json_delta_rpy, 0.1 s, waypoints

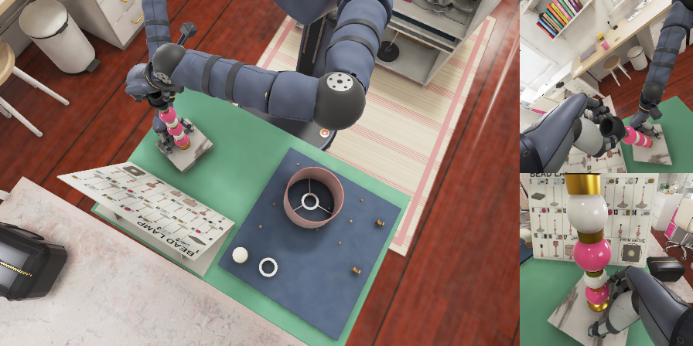R 551 41 43, -14 57 -81, 97 23 0, 59, tips 16 -4 125, 15 97 125, 6 43 75, -10 41 66, -22 39 59. L 547 55 350, 0 0 -100, -53 85 0, 31, tips 15 -23 124, 25 -68 125, 6 -69 125, -10 -42 56, -22 -42 51. Base. Camera 602 554 1081, -18 -24 -95, -80 60 0

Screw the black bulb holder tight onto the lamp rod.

{"right": {"position": {"x": -1.8, "y": -2.3, "z": -12.4}, "rotation": {"roll": -0.7, "pitch": -0.2, "yaw": -0.3}, "grip": 0.59, "thumb": {"thumb_x": -10.5, "thumb_y": 1.9, "thumb_z": -0.4}, "index": {"index_x": -1.1, "index_y": -1.5, "index_z": -0.2}, "middle": {"middle_x": 0.0, "middle_y": 0.0, "middle_z": 0.1}, "ring": {"ring_x": 0.0, "ring_y": 0.0, "ring_z": 0.1}, "little": {"little_x": 0.2, "little_y": 0.0, "little_z": 0.0}}, "left": {"position": {"x": 2.8, "y": 1.1, "z": -1.1}, "rotation": {"roll": 0.1, "pitch": -0.1, "yaw": -10.9}, "grip": 0.17, "thumb": {"thumb_x": 1.2, "thumb_y": -25.0, "thumb_z": -7.0}, "index": {"index_x": -2.0, "index_y": 10.9, "index_z": -3.0}, "middle": {"middle_x": -1.0, "middle_y": 13.0, "middle_z": -4.0}, "ring": {"ring_x": -0.2, "ring_y": -0.2, "ring_z": -0.1}, "little": {"little_x": 0.7, "little_y": 1.0, "little_z": 0.6}}, "base": {"forward": 0.1, "left": 0.0, "turn_left": 0.0}}
